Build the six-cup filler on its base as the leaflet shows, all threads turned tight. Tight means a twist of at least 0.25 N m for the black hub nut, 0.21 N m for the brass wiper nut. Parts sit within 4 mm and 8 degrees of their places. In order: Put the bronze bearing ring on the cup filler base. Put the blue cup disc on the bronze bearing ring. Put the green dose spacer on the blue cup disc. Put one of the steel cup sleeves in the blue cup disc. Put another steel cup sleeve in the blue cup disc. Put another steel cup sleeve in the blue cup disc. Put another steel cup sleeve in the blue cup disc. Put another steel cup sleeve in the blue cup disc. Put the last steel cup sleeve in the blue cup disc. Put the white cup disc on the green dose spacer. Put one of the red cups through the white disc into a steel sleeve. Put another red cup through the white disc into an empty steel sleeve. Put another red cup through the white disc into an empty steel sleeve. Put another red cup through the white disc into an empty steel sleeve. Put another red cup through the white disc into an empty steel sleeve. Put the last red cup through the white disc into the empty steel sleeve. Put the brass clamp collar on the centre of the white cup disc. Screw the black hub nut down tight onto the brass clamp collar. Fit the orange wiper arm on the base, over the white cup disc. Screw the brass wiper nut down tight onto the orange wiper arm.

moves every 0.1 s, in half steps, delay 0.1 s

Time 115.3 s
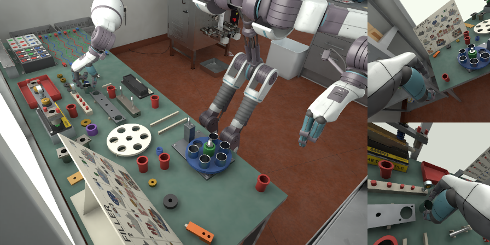C542 R387668501500600500401500484017t521532653i523584654m509554589e421572613 L594621373500600500572501569027t521475653i522409655m509446593e711580450

R507420494500498500500t502522494m500500496e505466515
R520400488500494500500m500500496e506452509
R541396471500490500500m500500496
R564410456502490498500
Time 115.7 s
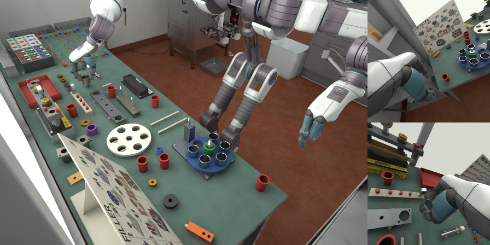C542 R389653500499600500402499482016t521532653i523584654m509554585e422565615 L594621374500600500572501569027t521475653i522409655m509446593e711580450

R583430439502490498500m500500496e494464454
R596452431500490500500e491466437 Le500506500
R601468427500490500500e492474422
R605484429502490500500m500502499e491482418
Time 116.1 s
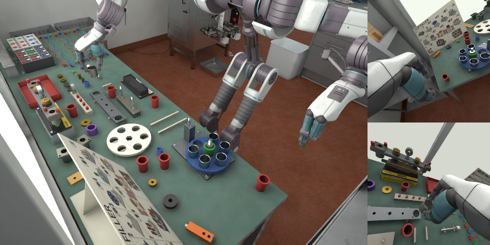C542 R406636487500600499403499475016t521532653i523584654m509554580e421557607 L594621373500600499572501569027t521475653i522409655m509446593e711580450

R605480425500490500500e495478409 L500496500500500500500
R607490426502490498500e498484402
R605486425500490498500e503484399
R605490427500490498500e507486398
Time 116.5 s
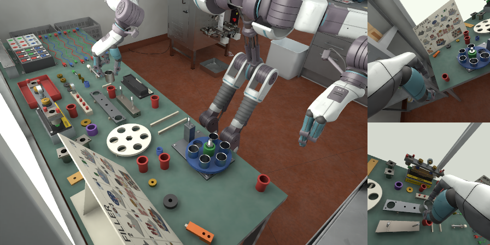C542 R429633472500600500405500468017t521532653i523584654m509556579e420553588 L594621374500600500572500569027t521475653i522409655m509446593e711580450

R605486425500490500500e511484397
R605486427500490500500e518488392
R605484427500490498500e524488393
R605488427500490498500e530490391
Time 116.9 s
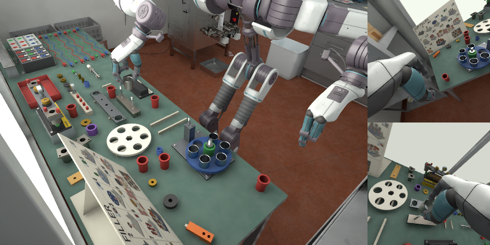C542 R451630455500600500408499461017t521532653i523584654m509556579e422550564 L594621373500600500572500569027t521475653i522409655m509446593e711580450

R605486425500488500500e538486390
R605488427500488500500e543488393
R605486427500490498500e546492398
R605486427498490498500e552496399
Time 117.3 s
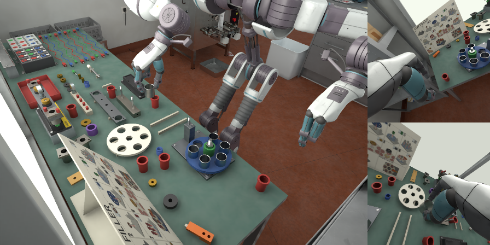C542 R474628439500600501412500453017t521532653i523584654m509556579e430547541 L594621373500600500572500569027t521475653i522409655m509446593e711580450

R603488427498490500500e558496400
R605496429500490500500e561502403
R603510429500490500500e564510407
R598532430498490498500e565526411
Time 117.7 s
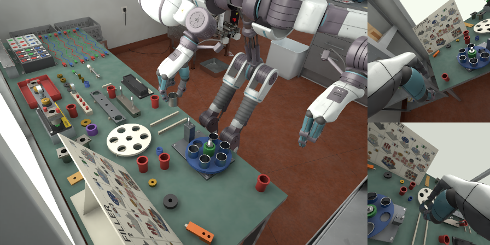C542 R497626423500600501415500447017t521532653i523584654m509556579e443547518 L594621374500600500573500569027t521475653i522409655m509446593e711580450

R584564443498490498500e551556424
R560580457498490500500e527606445
R539592473498490500500e511648465
R521592485498492498500e499648488
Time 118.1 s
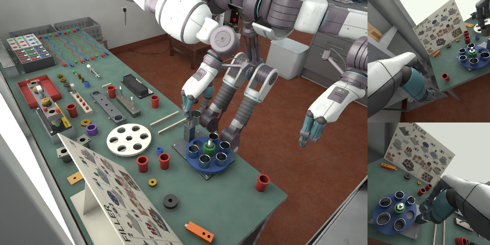C542 R515637410500600501419500441017t521532653i523584654m509556579e454559502 L595622373500600500572500569027t521475653i522409655m509446593e711580450

R507578494498494498500e497626505
R502556500e496600511
R500534502498498500500e498574511
R500522502e500554508
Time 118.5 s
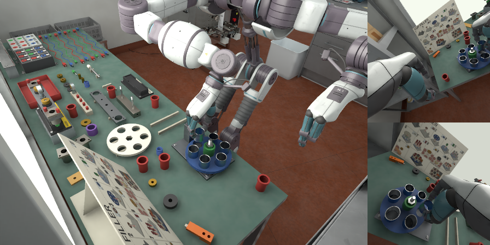C542 R518653408500600500422500437017t521532653i523584654m509556579e454586501 L594621373500600500573500569027t521475653i522409655m509446593e711580450

R500508500e501530506
Re501512504
hold
hold
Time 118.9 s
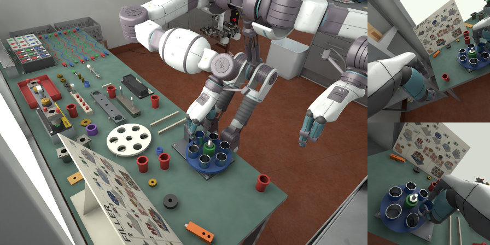C542 R518656408500600500422500437017t521532653i523584654m509556579e454594502 L594621373500600500572500569027t521475653i522409655m509446593e711580450

R496510501510500488500
R492518502517500476500
R492520500516500478500
R494516499510500488500
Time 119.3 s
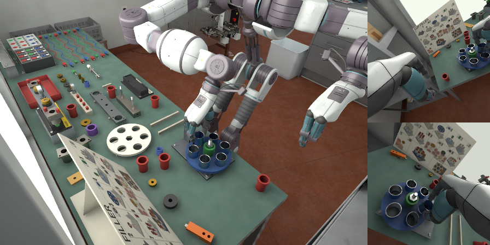C542 R518658408508599506423511437017t521532653i523584654m509556579e453597504 L595621373500600500572500569027t521475653i522409655m509446593e711580450

R495508497502500498500
R497504497495500505500
R502504502489500515500
R510504508484500520500e504486491
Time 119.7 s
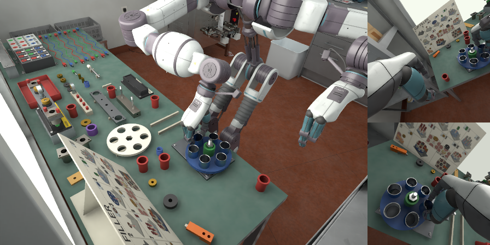C542 R517660408512599509423515438017t521532653i523584654m509556579e453599504 L594621373500600500572500569027t521475653i522409655m509446593e711580450

R510504508485500515500
R505504505491500508500
R502504502
hold
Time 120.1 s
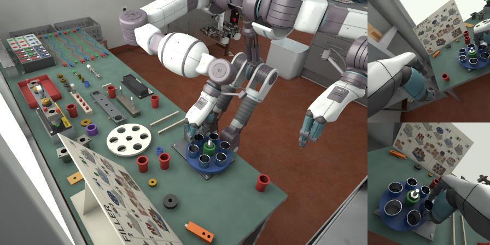C542 R518662409501600499422501437017t521532653i523584654m509556579e453597503 L594621374500600500573500569027t521475653i522410655m509446593e711580450

hold
hold
Rt502517496i503483496
R500498500t501506499i501494499
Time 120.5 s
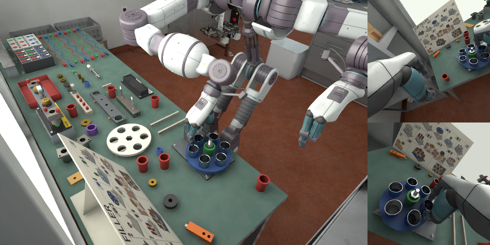C542 R518662409501600499422501437017t521532653i523584654m509556579e454598503 L594621373500600500572500569027t521475653i522409655m509446593e711580450

Rt500499500i500501500
R500498500
R500498500t500499500
R500492500i500500499
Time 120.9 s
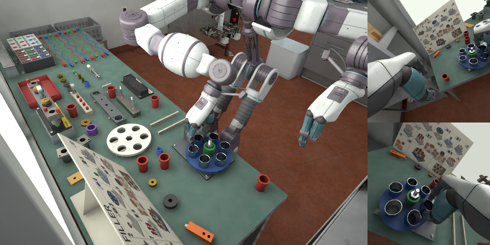C542 R518662409501600499422501437020t521530653i523586655m509556579e454598503 L594621373500600500572500569027t521475653i522409655m509446593e711580450

R500468500500498502500t500497500i499502500
R498442500500494502500t500496500i499504500
R490424502500478500500m500500501e475448516
R482422502502464500500m500499506e462442531
